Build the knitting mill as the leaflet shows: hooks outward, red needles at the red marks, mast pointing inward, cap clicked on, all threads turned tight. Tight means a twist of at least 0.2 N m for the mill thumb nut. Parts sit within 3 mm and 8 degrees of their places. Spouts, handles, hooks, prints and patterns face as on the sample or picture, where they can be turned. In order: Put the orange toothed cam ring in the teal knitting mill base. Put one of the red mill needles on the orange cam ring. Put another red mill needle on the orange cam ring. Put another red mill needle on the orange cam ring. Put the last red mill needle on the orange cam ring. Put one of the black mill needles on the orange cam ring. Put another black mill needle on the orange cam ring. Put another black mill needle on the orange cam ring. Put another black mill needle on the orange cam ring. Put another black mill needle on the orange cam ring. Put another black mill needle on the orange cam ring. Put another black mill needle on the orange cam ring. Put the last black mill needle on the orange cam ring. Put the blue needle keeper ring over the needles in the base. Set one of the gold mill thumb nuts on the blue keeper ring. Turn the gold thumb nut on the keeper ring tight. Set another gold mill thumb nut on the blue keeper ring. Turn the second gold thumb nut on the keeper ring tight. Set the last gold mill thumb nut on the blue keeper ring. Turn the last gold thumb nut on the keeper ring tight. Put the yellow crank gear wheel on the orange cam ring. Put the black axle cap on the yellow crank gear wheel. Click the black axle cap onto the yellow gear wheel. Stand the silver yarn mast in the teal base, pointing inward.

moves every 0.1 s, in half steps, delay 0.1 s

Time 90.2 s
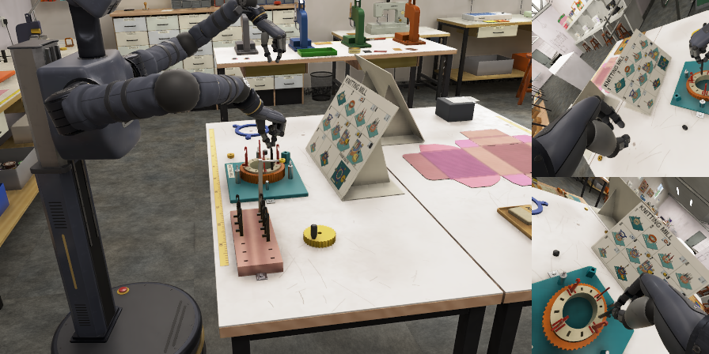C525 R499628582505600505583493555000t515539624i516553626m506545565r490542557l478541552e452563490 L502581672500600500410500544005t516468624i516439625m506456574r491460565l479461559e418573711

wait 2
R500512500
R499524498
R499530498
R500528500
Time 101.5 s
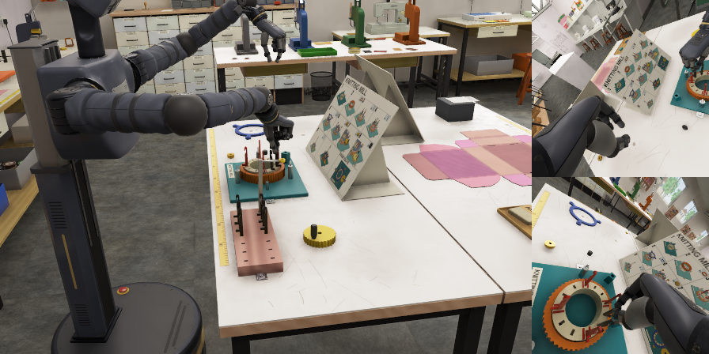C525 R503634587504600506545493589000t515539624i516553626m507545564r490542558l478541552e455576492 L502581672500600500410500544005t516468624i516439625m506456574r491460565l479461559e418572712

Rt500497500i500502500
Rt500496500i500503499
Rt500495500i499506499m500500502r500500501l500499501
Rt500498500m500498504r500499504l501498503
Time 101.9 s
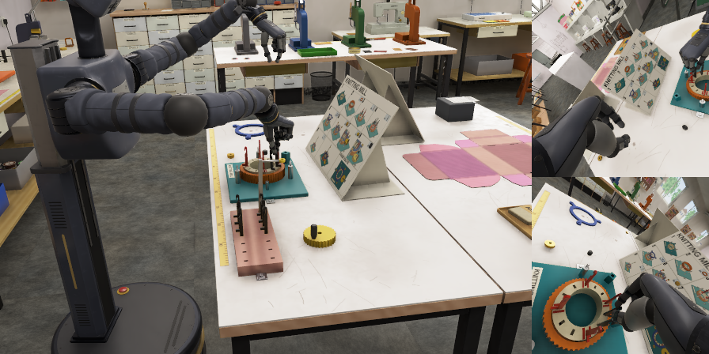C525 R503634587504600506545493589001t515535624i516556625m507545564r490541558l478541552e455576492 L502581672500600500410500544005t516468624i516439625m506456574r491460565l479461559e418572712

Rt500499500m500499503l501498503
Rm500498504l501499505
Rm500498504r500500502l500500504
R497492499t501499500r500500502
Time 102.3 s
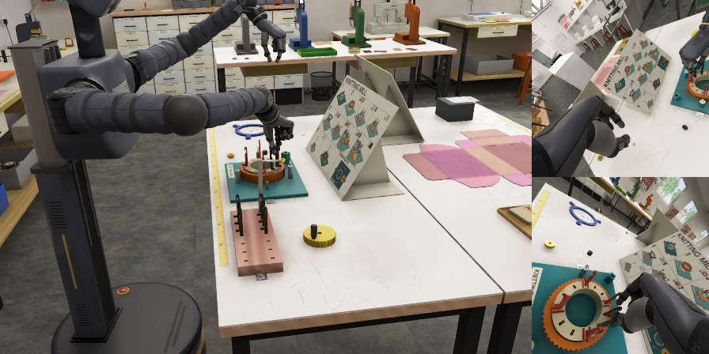C525 R503634587504600506545493589003t515534624i516560625m507543569r490540562l479539557e455576492 L502581672500600500410500544005t516468624i516439625m506456574r491460565l479461559e418572712

R497478499m500500502r500500502l500500502
R498456494m500501502r500500502e495472496
R497428481500498500500r500500502
R492414458500494500500r500500502
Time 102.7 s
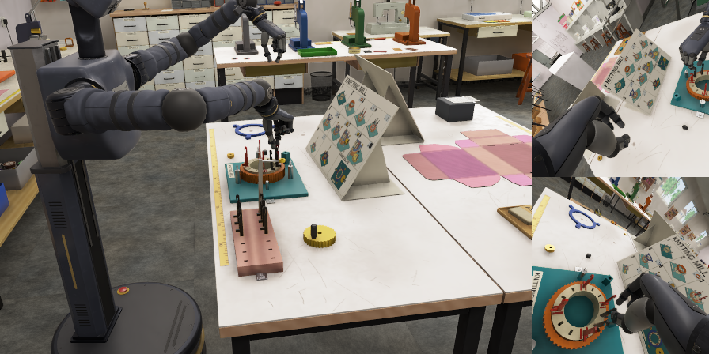C525 R502628586504600506545493589004t515533624i516561625m507542572r490540564l479539559e454574492 L502581672500600500410500544005t516468624i516439625m506456574r491460565l479461559e418573711

R483420425500488500500m499501501
R476438399500484500500i500501500m499501501e454494425
R473456384501482502500e446506419
R473474380501480502500e440514422
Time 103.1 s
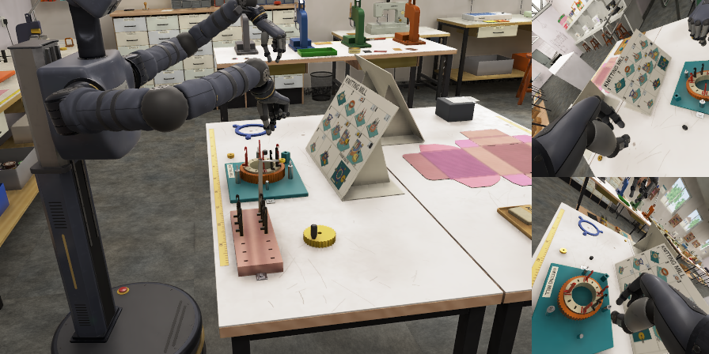C525 R498611569504600506536493593004t515533624i516561625m506543574r490540566l479539559e447569480 L502581672500600500410500544005t516468624i516439625m506456574r491460565l479461559e418573711

R472488378501480502500m500500501e436520427
R471492376501480502500e433522432
R471498374500480500500e433520440
R471504374498480501500
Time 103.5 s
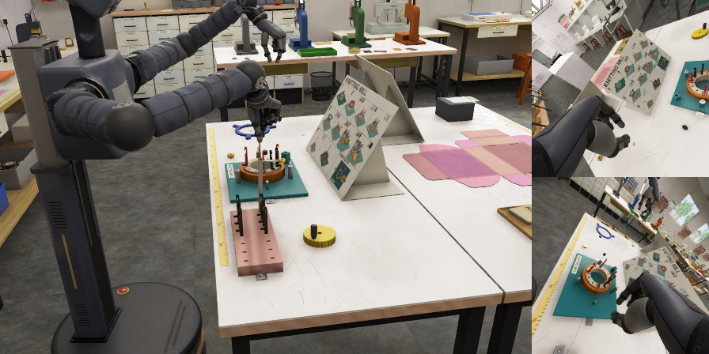C525 R492608543503600508522491597005t515533624i516562625m506543574r490540566l479539559e433573463 L502581672500600500410500544005t516468624i516439625m506456574r491460565l479461559e418573712

R472508375499480503500
R472516378499480503500
R473526380499480503500
R475542383499480503500e454512477
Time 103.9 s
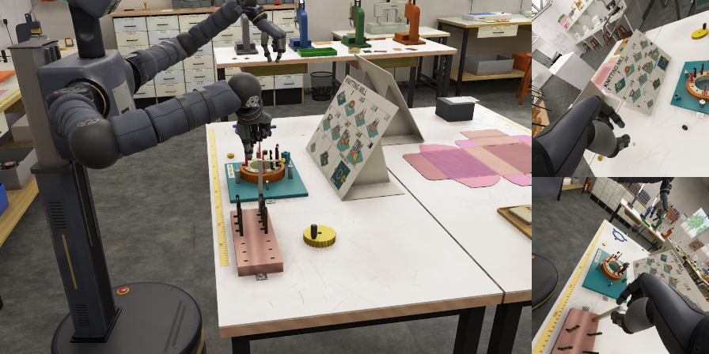C525 R486610516502600509508491599005t515533624i516562625m506543575r490540566l479539559e420578453 L502581672500600500410500544005t516468624i516439625m506456574r491460565l479461559e418573711

R476562392501482502500
R480578413500486500500
R487590446498492501500
R495586474
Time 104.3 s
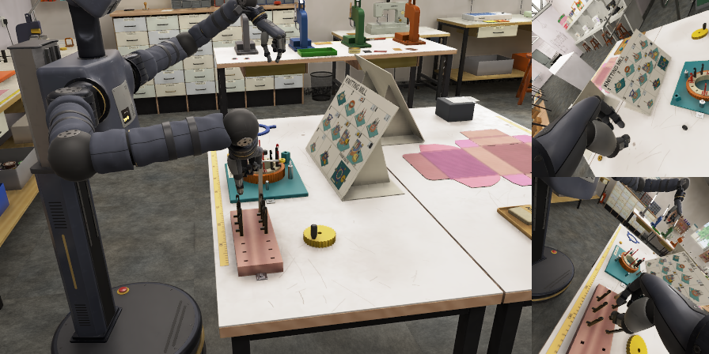C525 R481624495500600510496490599005t515533624i516562625m506543575r490540566l479539559e411582449 L502581672500600500410500544005t516468624i516439625m506456574r491460565l479461559e418573712

R499562491
R500536500t499504500i500496500
hold
R498504501t500504500i500496500
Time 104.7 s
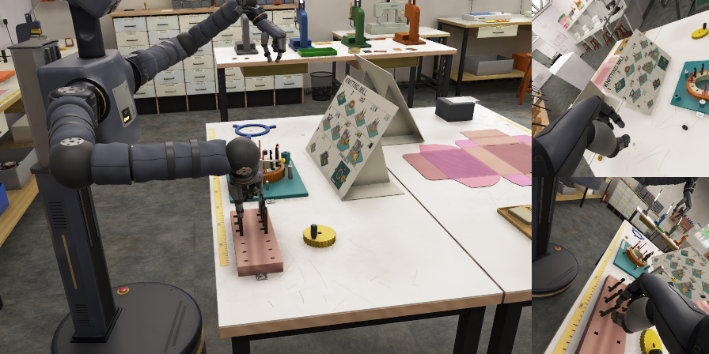C525 R481636493500600509495491599002t515535624i516560625m506543575r490540566l479539559e410586448 L502581672500600500410500544005t516468624i516439625m506456574r491460565l479461559e418573712

R500500500t500504500i500496500
Rt500504500i500496500
Rt500504500i500495500
Rt500501500i500498500
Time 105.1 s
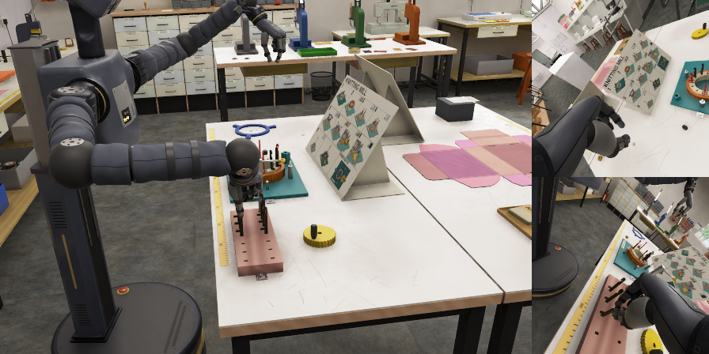C525 R481636493500600509495491600000t515539624i516556626m506543575r490540566l479539559e410586449 L502581672500600500410500544005t516468624i516439625m506456574r491460565l479461559e418573712

Rt501504498i501495498m500500499r500500499l500500499
Rt501507497i501493497m500500497r500500497l501500497
hold
Rt501508498m500500497r500500497l501500497
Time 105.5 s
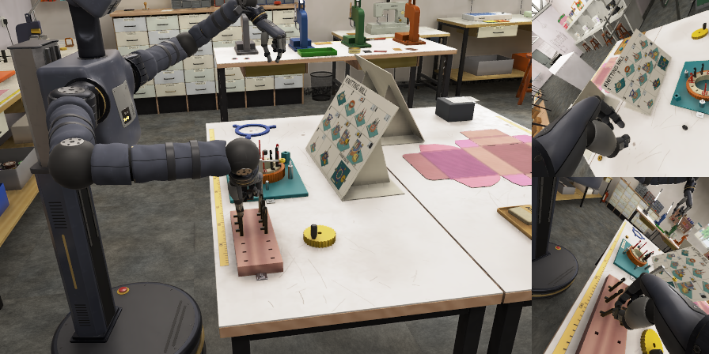C525 R481636493500600509495491600000t515540624i516554625m506543573r490540564l479539558e410586449 L502581672500600500410500544005t516468624i516439625m506456574r491460565l479461559e418573712

Rt501507498i501493498m500500497r500500497
Rm500500497l500500498
Rm500500497r500500497l500500498
hold
R500494500m500500497r499501498l500501498
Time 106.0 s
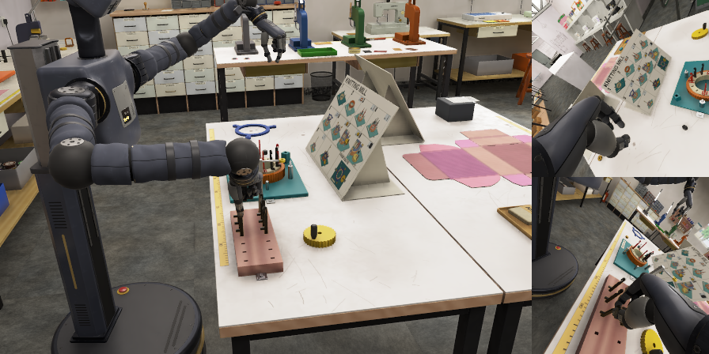C525 R481636493500600509495491600000t515540624i516554626m506543569r491540560l479539554e410586449 L502581672500600500410500544005t516468624i516439625m506456574r491460565l479461559e418573712

R500478500
R498452501
R498416501m500501498r500501499l500501499e501476497
R499390506e504468502
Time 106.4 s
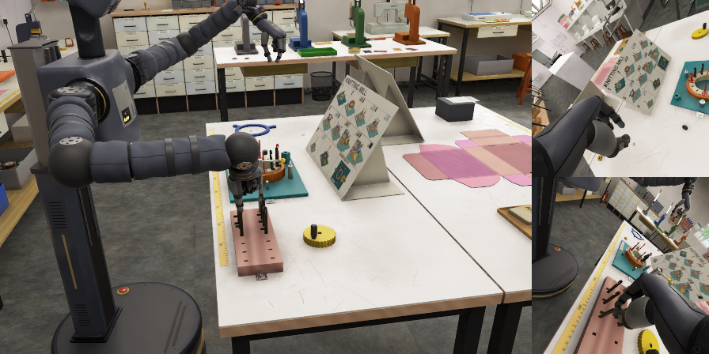C525 R481631493500600509495491600000t515540624i516554626m506544566r490541558l479540553e410585448 L502581672500600500410500544005t516468624i516439625m506456574r491460565l479461559e418573712

R497376514e510464505
R493374523500502500500
R489376538500506500500
R484388557500510500500
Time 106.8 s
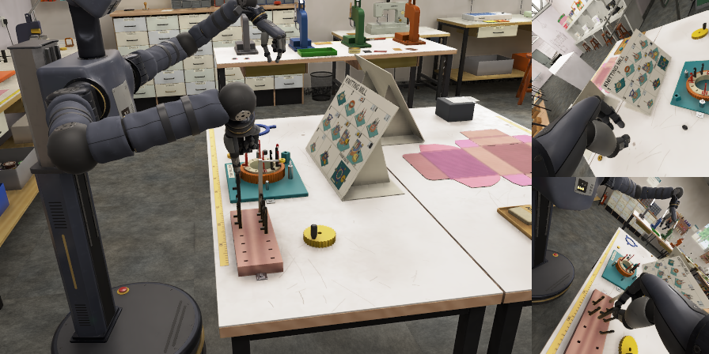C525 R480606496500600509496491600000t515540624i516554626m506545564r490541558l478541552e411577449 L502581672500600500410500544005t516468624i516439625m506456574r491460565l479461559e418573712

R478408581501512502500
R475432602501514502500e514470510
R473464617500516500500e514474510
R473488624500518500500e520480513
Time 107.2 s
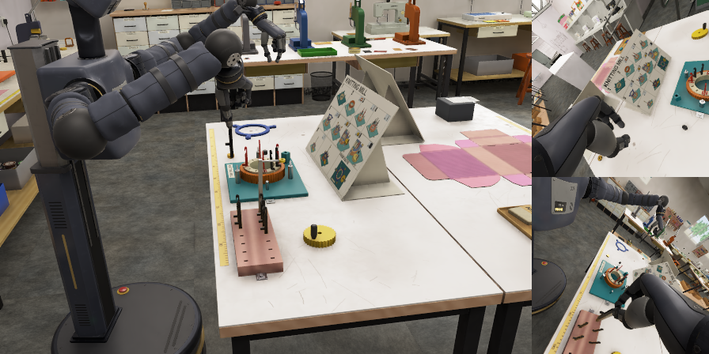C525 R476585513500600509505491600000t515540624i516554626m506545564r490541558l478541552e415571451 L502581672500600500410500544005t516468624i516439625m506456574r491460565l479461559e418573711

R478498628501520502500e532480520
R486500630503520501500e543474530
R495502634502520499500e556470543
R505502634502520499500e564462556
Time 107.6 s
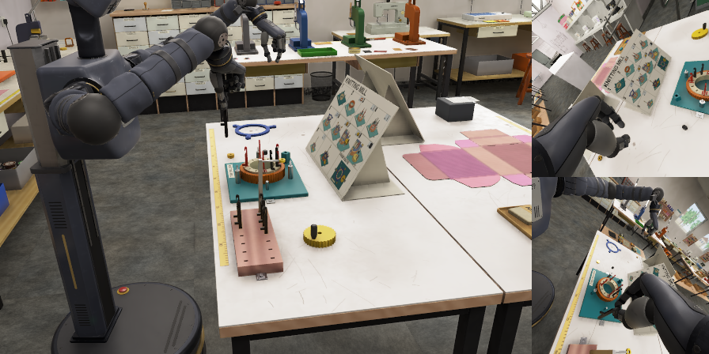C525 R471583540501600508519492598000t515540624i516554626m506545564r490541558l478541552e422566456 L502581672500600500410500544005t516468624i516439625m506456574r491460565l479461559e418572712

R514502633502520499500e567456568
R522504631502520499500e567454578
R527516628502518499500e564458589
R529536619502518499500
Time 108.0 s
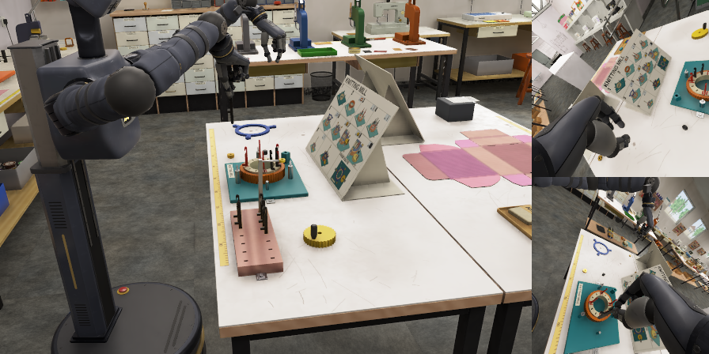C525 R473584569503600508533492594000t515540624i516554626m506545564r490541558l478541552e436556471 L502581672500600500410500544005t516468624i516439625m506456574r491460565l479461559e418572712

R527568601502516499500
R523596580502512499500
R516616554502508499500e536526546
R509622530502506499500e527536528
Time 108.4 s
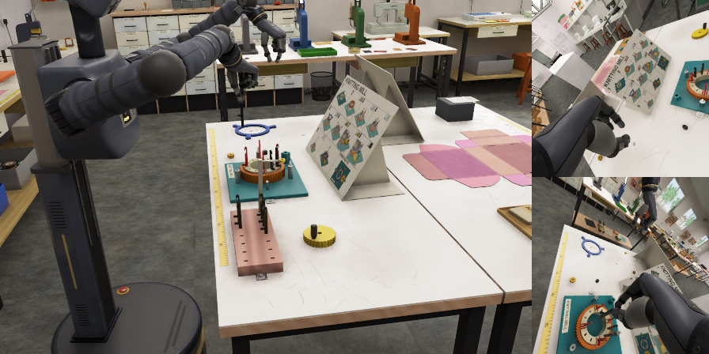C525 R478597592503600508543492590000t515540624i516554626m506545564r490541558l478541552e448554488 L502581672500600500410500544005t516468624i516439625m506456574r491460565l479461559e418573712

R504614514e521542515
R502594503
R500562500
R500536500
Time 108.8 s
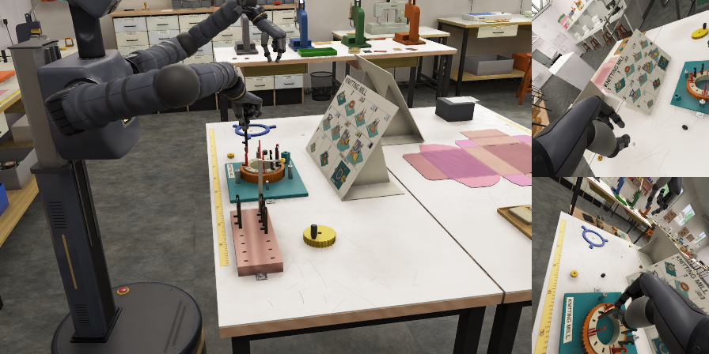C525 R480620596504600508545491589000t515540624i516554626m506545564r490541558l478541552e452562492 L502581672500600500410500544005t516468624i516439625m506456574r491460565l479461559e418573712

hold
R500504500
hold
hold
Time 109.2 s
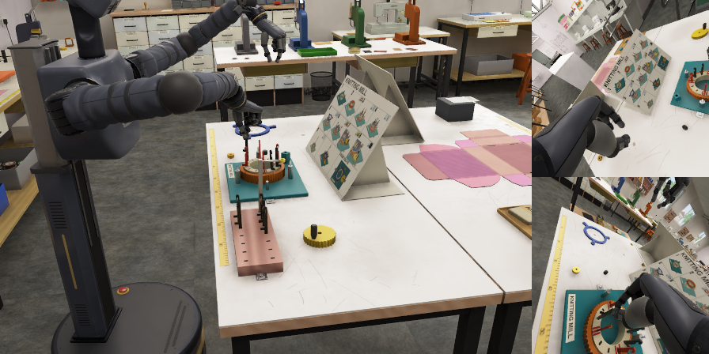C525 R480625596504600508545491589000t515540624i516554626m506545564r490541558l478541552e453564493 L502581672500600500410500544005t516468624i516439625m506456574r491460565l479461559e418573711

hold
R501506497
R501510497502500499500
R502512499
R502512499
hold
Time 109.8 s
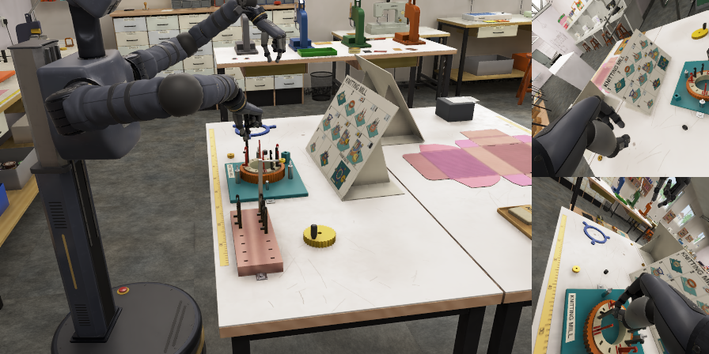C525 R480627596504600509545490589000t515540624i516554626m506545564r490541558l478541552e453566492 L502581672500600500410500544005t516468624i516439625m506456574r491460565l479461559e418573712

hold
hold
R499512498
R499526498
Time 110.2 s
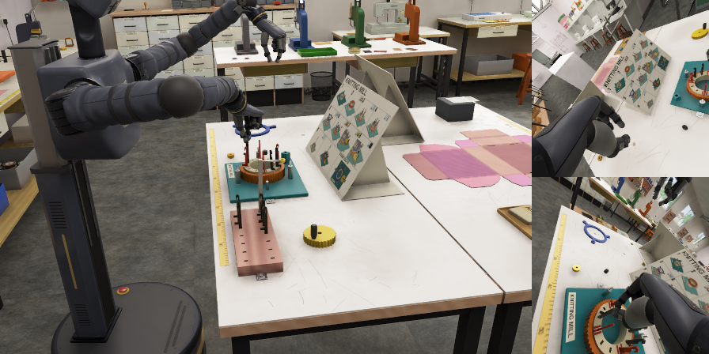C525 R480628596504600509545490589000t515540624i516554626m506545564r490541558l478541552e454566492 L502581672500600500410500544005t516468624i516439625m506456574r491460565l479461559e418573712

R500530500
R500526500
R500516500
hold
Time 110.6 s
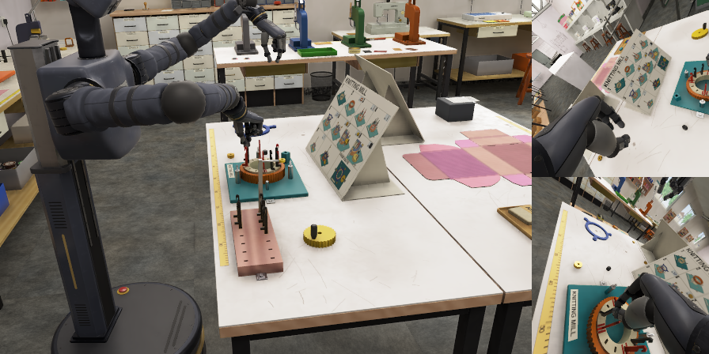C525 R480634596504600509545490589000t515540624i516554626m506545564r490541558l478541552e454570492 L502581672500600500410500544005t516468624i516439625m506456574r491460565l479461559e418573712

hold
Rt501505499i501494498r500501500
Rt500502499i500498499
Rt500499500i500501500r500499500
Rt500498500i500502500r500499500
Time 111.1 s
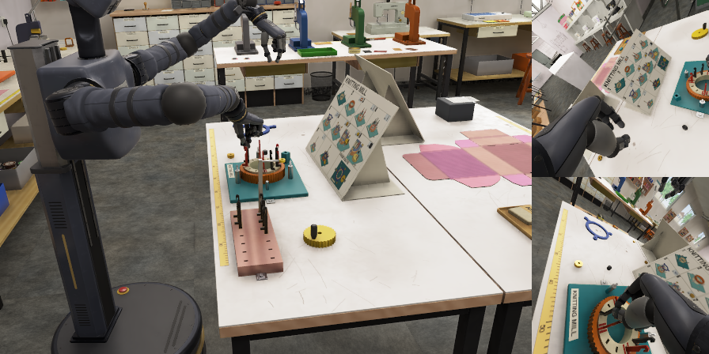C525 R480634596504600509545490589000t515539624i516555626m506545564r490542558l478541552e454570492 L502581672500600500410500544005t516468624i516439625m506456574r491460565l479461559e418573712

Rt500497500i499504500
Rt500496500i499505500
Rt500496500i499505500m500500502r500500502l501498502
Rm500497505r500501504l500498505
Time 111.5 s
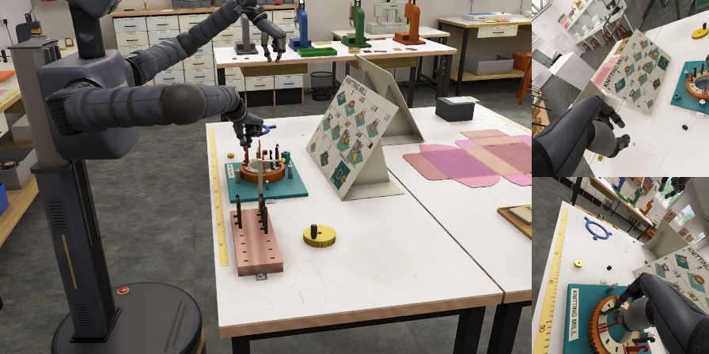C525 R480634596504600509545490589001t515535624i516559625m506545564r490541558l478541552e454570492 L502581672500600500410500544005t516468624i516439625m506456574r491460565l479461559e418573712

Rr500499505l500499505
Rm500499504r500499504
Rr500498503
Rt500499500m500500502r500500502l501500502
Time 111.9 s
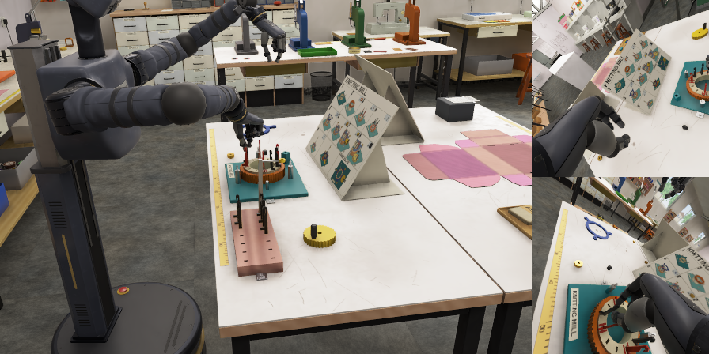C525 R480634596504600509545490589003t515534624i515561626m506542570r490540563l478539557e454570492 L502581672500600500410500544005t516468624i516439625m506456574r491460565l479461559e418573712

R500498500m500500502r500500502e499492498
R500484500m500500502e497484499
R499466498l500500501e494474499
R501436490500498500500m500501502
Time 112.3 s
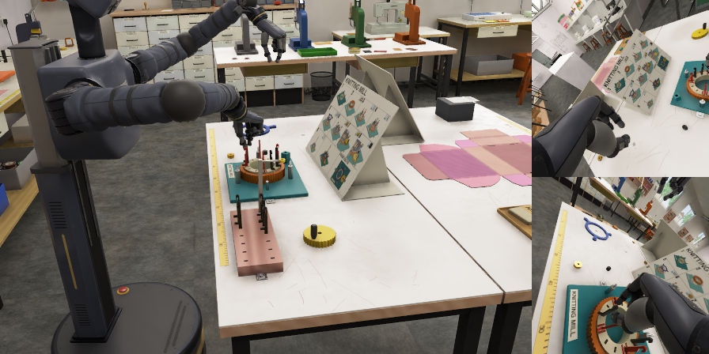C525 R480632596504600509545490589004t515533624i515561626m506542572r490540565l479539559e454569493 L502581672500600500410500544005t516468624i516439625m506456574r491460565l479461559e418573712

R502410477500496500500
R506404451500492500500
R511412421500488500500
R516430399500486500500
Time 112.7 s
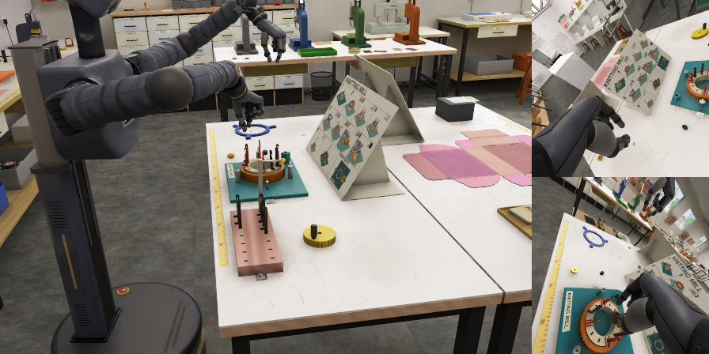C525 R481613588504600509541490591004t515533624i515561626m506543574r490540566l479539559e449561487 L502581672500600500410500544005t516468624i516439625m506456574r491460565l479461559e418573712

R518450387498484501500
R520468378498482501500e446526427
R521480377498480501500e446526435
R520490376498480501500
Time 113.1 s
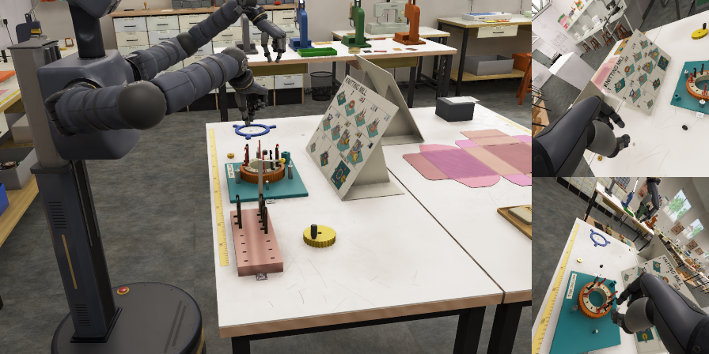C525 R485603563504600509530490595004t515533624i515561626m506543574r490540566l479539559e438564470 L502581672500600500410500544005t516468624i516439625m506456574r491460565l479461559e418573712

R520498376498482501500
R519504374498482501500
R520506376498480501500e468520473
R521514377498480501500e472516478
